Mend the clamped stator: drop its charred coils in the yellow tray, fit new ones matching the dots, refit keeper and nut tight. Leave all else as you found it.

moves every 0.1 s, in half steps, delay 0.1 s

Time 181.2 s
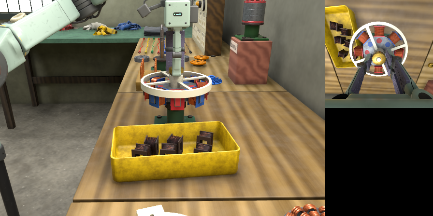C522 R511539417500600500502500600035e444504472

R500500500500530500500
R500500500500512500500
hold
hold
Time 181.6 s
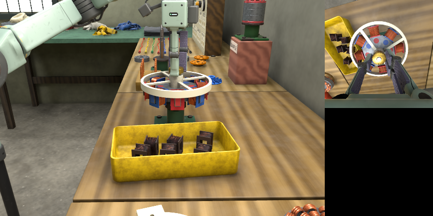C522 R511539417500600500520500598034e446506472

R500500500500502500516
hold
hold
hold
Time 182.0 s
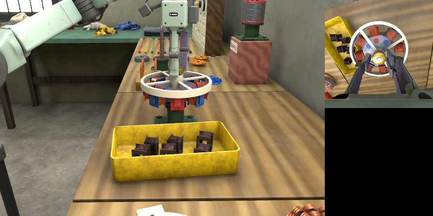C522 R511539417500600500521500598046e446507472

hold
hold
R500492500
R500478500
R497456495500498500500
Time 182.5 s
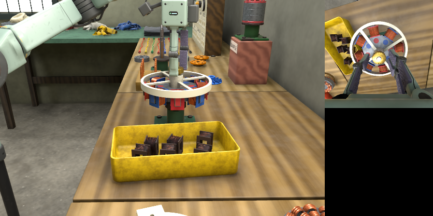C522 R511538417500600500521500598050e446506472

R490438489500496500500
R476432475500488500540e493452481
R461444454500476500500
R454454446500470500500
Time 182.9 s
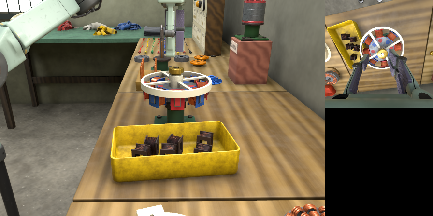C522 R508525413500600500514500599053e445499469

R456464449500472500500
R464474457499476502500
R477484471499484502500
R488492484500492500500
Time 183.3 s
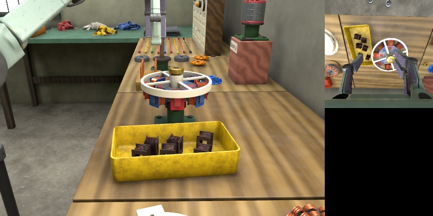C522 R499518403500600501495499600085e443491465

hold
hold
R500500500498500501500
hold
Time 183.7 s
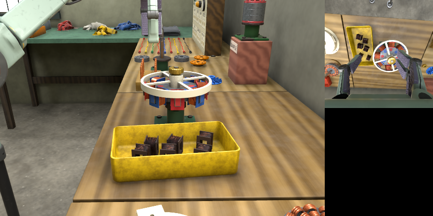C522 R498518402500600501493499600090e443489465

hold
hold
hold
hold
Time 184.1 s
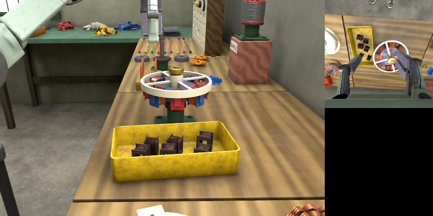C522 R498518402500600500493500600090e443490465

hold
hold
hold
hold
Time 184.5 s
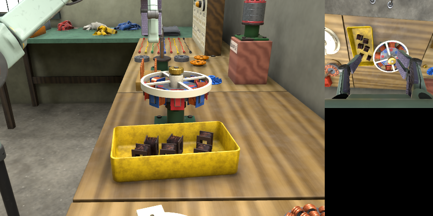C522 R498518402500600500493500600090e443490465

done
